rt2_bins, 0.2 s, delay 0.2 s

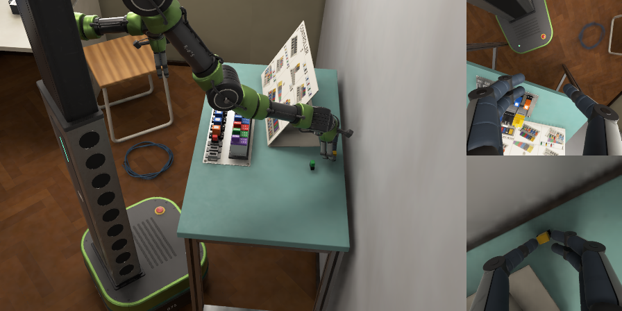R 627 -396 36, 20 -15 -97, -85 -52 -9, 20, tips 0 -18 144, 12 19 146, -12 18 146. L 258 153 200, 2 -7 -100, 40 91 -5, 61, tips 0 39 146, 12 -39 147, -12 -39 147. Base. Camera -328 -1217 1303, 37 57 -73, 84 -54 1

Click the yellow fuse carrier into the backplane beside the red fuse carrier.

0 128 128 128 128 128 128 214 128 135 127 128 122 127 128 128 128 128 128 128 128 128 128 132 128 128 128 128 128 128 128 128 128 128 128 128
